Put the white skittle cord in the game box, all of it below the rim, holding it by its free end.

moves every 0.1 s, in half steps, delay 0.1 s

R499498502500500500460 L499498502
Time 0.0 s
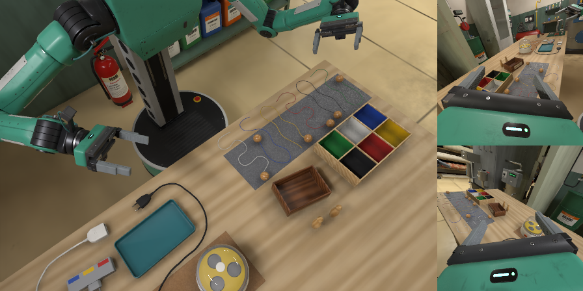C559 R444651334597515481488460409110e313675383 L580663431470511405413538532110e543714533

R505502509501500504460
R516510521503498510460
R531520539505496517460
R546530556507494527460
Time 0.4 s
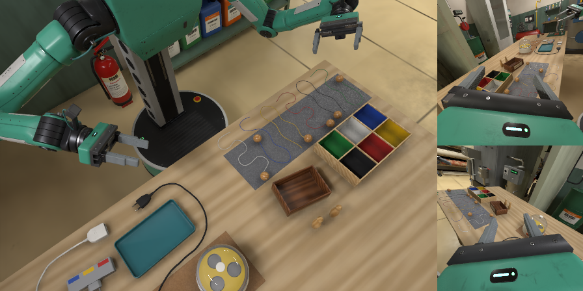C559 R446653337596520482491461408050e312672382 L580663431470511405413538532110e543714533

R557538565509492533479
R558542567509492535500
R553542566507494535500e564296429
R551542567507494535500e589312437
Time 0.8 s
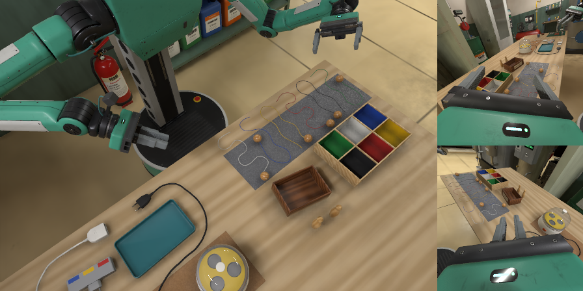C559 R459662350589543489505467406018e316642368 L580663431470511405413538532110e543714534

R554546568509492535500
R554546568511492532500
R551548567511492532500
R551552567509492535500 L498498501
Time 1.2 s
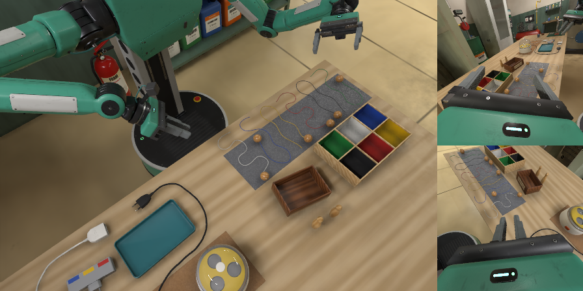C559 R471672364576565498518477404018e338607356 L580664431470511405413538532110e543714534

R549554566509492535500
R548554564509494533500
R546558562509494533500e653470490 L499498502
R545562560509492533500e638508483
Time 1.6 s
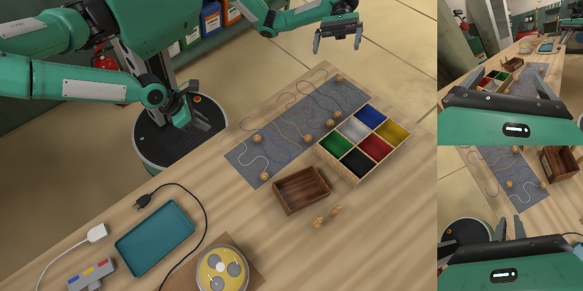C559 R482684378556582507527489404018e372590351 L580664431470511405413538532110e543714533

R536552550507492527500e608524485
R522534534505496517500
R509516516502498508500
hold
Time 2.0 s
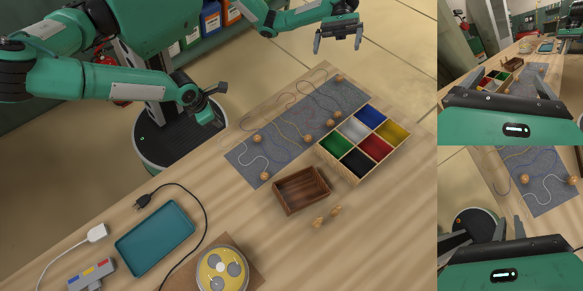C559 R490695388540591513532500405018e396592349 L581664431470511405413538532110e543714534

hold
hold
hold
hold
hold
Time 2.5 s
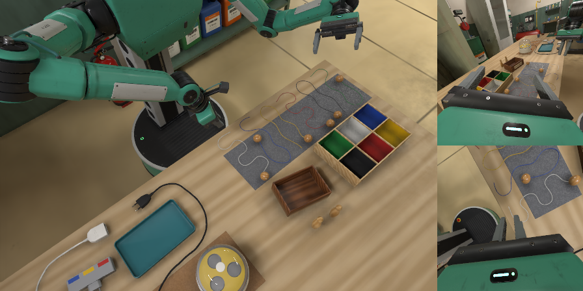C559 R490695388540591514533500405018e398592349 L580664431470511405413538532110e543714534

R496498501
hold
R496498501
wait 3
R497498497
R493494489498502501500
R486492479496504501500
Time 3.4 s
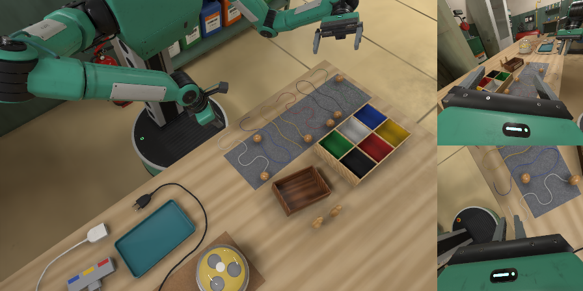C559 R489695387540591513532500405018e397592349 L580664431470511405413538532110e543714534

R478488466494506502500
R471484456492508502500
R465480447490510503500e459480509
R459476439488512501500
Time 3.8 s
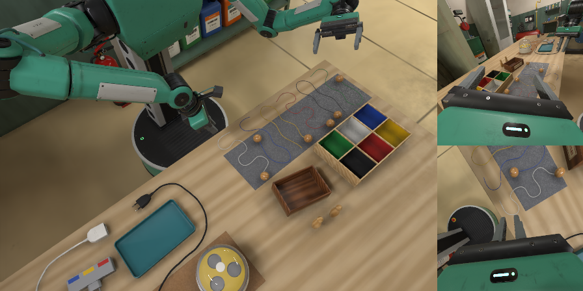C559 R485692379539592507527496404018e391590349 L580664431470511405413538532110e543714534

R451472434486512502500
R444470432488514503500
R437468428488516503500e428486517
R431468430488518503500e423486523
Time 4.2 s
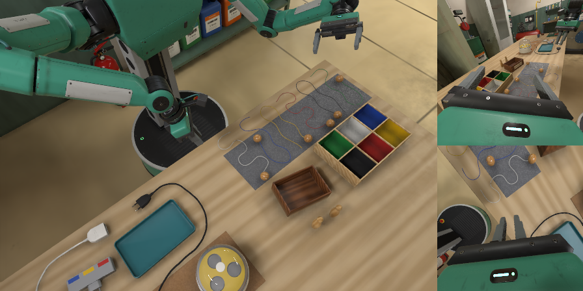C559 R474686364538592495518487402018e377587352 L580664431470511405413538532110e543714534

R424466434491518505500e418494524
R420468441493518504500e416502525
R417472446492518502500e412510526
R415476455494518502500e408522527
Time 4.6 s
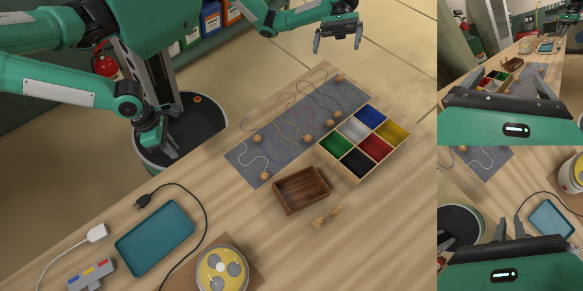C559 R457679350535592484505481402018e357586357 L580664431470511405413538532110e543714534

R418482464498518501500e412530528
R420488474500516500500
R428494486502514501500
R437500496506510500500
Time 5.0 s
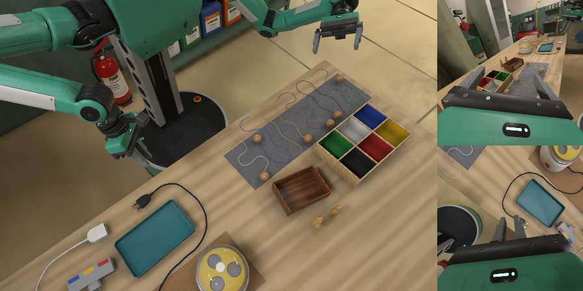C559 R440676343533592479493480402018e336593364 L580663431470511405413538532110e543714534

R447506504508508498500
R458512512508504498500e446570515
R470516520510500497500e456580508
R483518528511498495500e468580505
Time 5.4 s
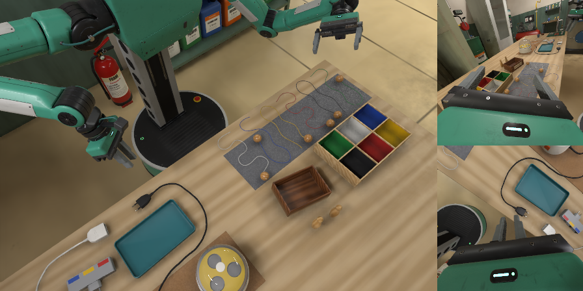C559 R429678344534593484488487402018e321608368 L580664431470511405413538532110e543714533

R492516533509494495500e479582499
R502516539510490497500e490586492
R512516542510488497500e500590485
R518514543509486495500
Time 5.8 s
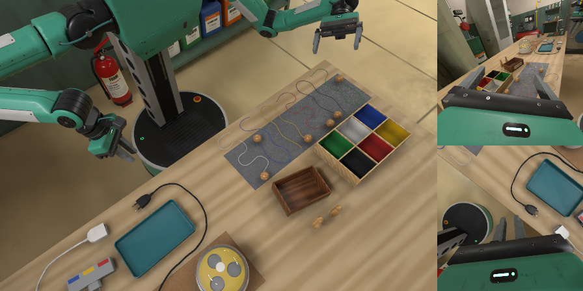C559 R429682351538592493493495400018e316626369 L580664431470511405413538532110e543714533

R522510544507482496500e516580481
R527508547505480497500e525580477
R530502544505480497500e532570475
R530500542503480497500e533560477
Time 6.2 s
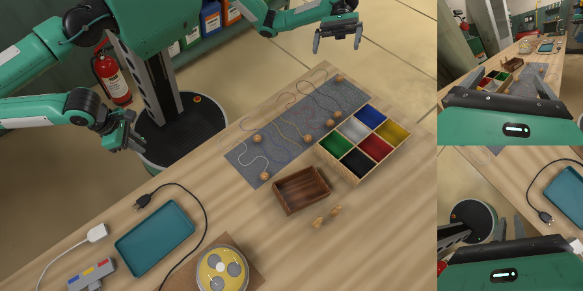C559 R435685360541591502507500400018e319642365 L580664431470511405413538532110e543714533

R527500540501480498500e535550478
R525498539501482498500e540542479
R524496535500482500500e541538476
R520496530500484500500e538528479
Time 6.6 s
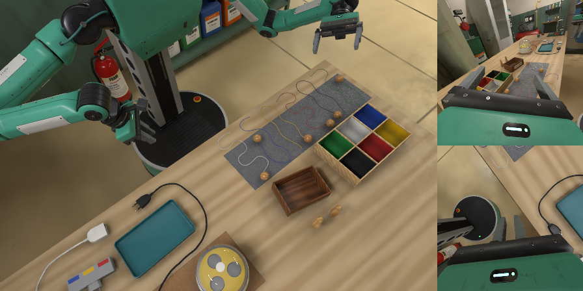C559 R441685369541591510521501402018e326653360 L580663431470511405413538532110e543714534

R517496526500486500500e533522483
R514494521498488499500e527518486
R510494516498492499500e518512489
R506498513500494500500e514508492
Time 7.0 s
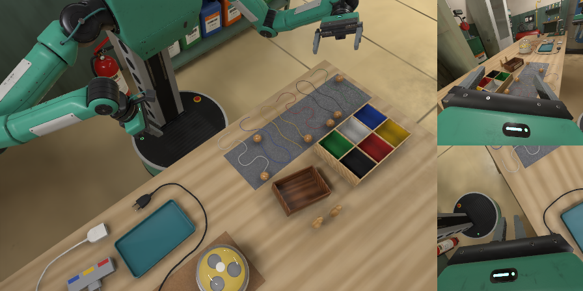C559 R445684374540591513531500405018e333658356 L580664431470511405413538532110e543714534

R502498508
hold
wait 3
R501498502
hold
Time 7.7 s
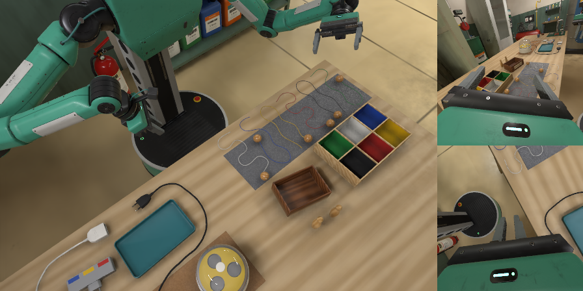C559 R446684375540591514533500406018e335659355 L580664431470511405413538532110e543714534

hold
hold
R514500507
R533504514
R557508520
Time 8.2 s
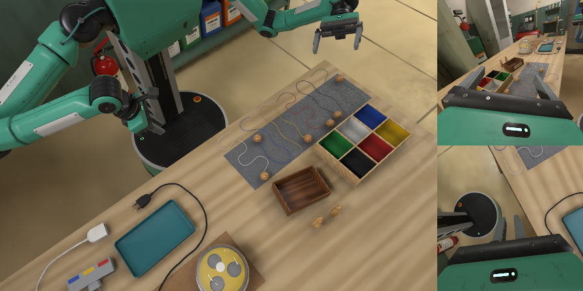C559 R447684375540591514533500405018e337660355 L580663431470511405413538532110e543714533

R578512527
R585514529
R586516528498498501500
R583518529
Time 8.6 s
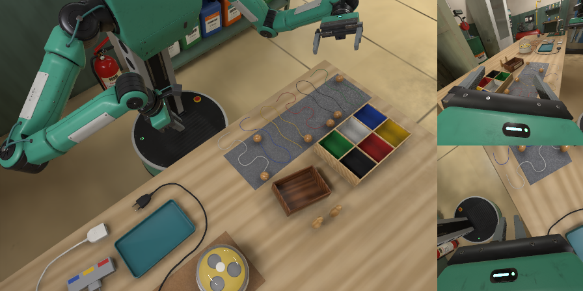C559 R462687380540591514533501406018e358673349 L580664431470511405413538532110e543714533

R583520529499500498500
R583524529
R580524526
R557518520
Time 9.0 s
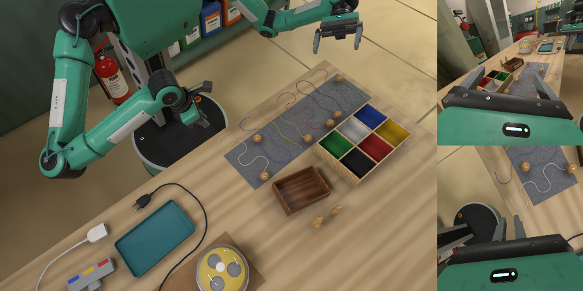C559 R481692386539591514533500406018e381681348 L580664431470511405413538532110e543714534

R534512511
R512504505
R501500502
hold
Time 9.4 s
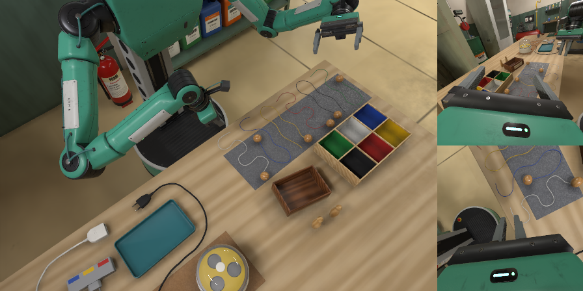C559 R490695389540591514533500406018e391684349 L580664431470511405413538532110e543714534

hold
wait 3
R498498499
hold
hold
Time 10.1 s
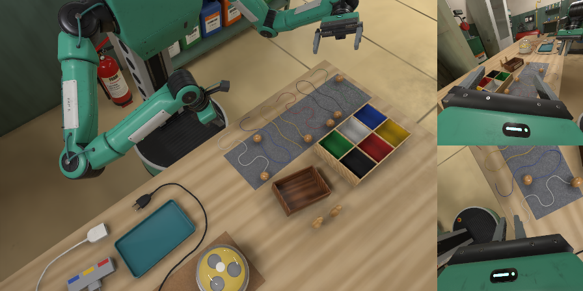C559 R490695389540591514533500406018e390684349 L580664431470511405413538532110e543714534

hold
R501510502496500509500
R505526505493500519500
R510538506491500527500
R512544505488500532500
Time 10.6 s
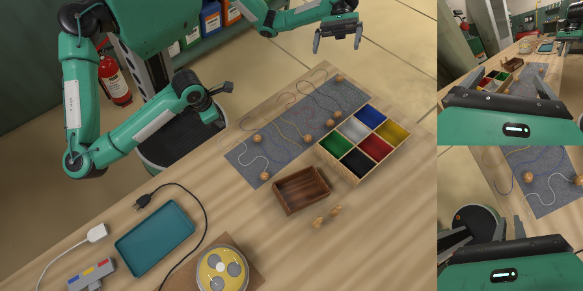C559 R491698389534593512533500406018e394683349 L580664431470511405413538532110e543714534

R512546505487500535500e571478502
R510544506486500533500e565466497
R507536504489500528500e553468498
R505524503493500519500e540480502
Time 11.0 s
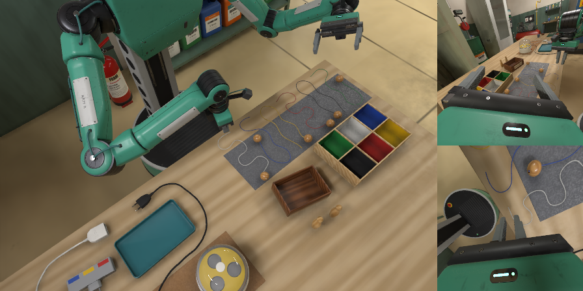C559 R494708390509600503533500406018e409679349 L580664431470511405413538532110e543714534

R502512501496500509500e521490501
hold
hold
hold
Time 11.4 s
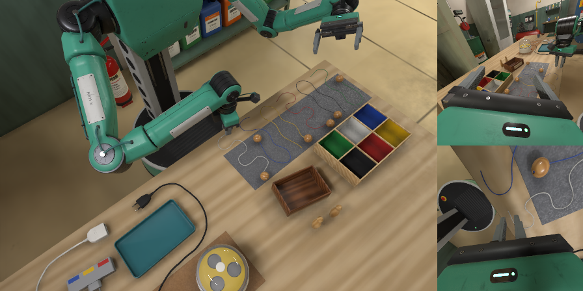C559 R495712391500600500534500406018e414676349 L580664431470511405413538532110e543714534

R498506501e498498499
R498514501e497490495
R498518501e497490495
R498518501e499492496
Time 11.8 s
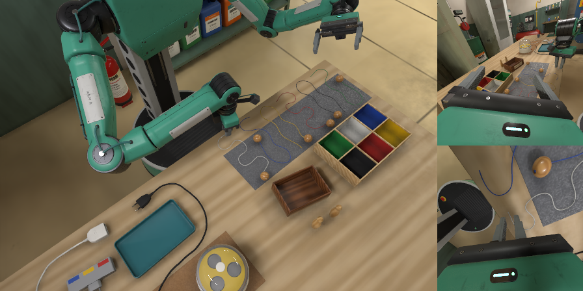C559 R495714391500600500534500406018e414675349 L580664431470511405413538532110e543714534

R499516502e497496497
R498510501
R498504501
hold
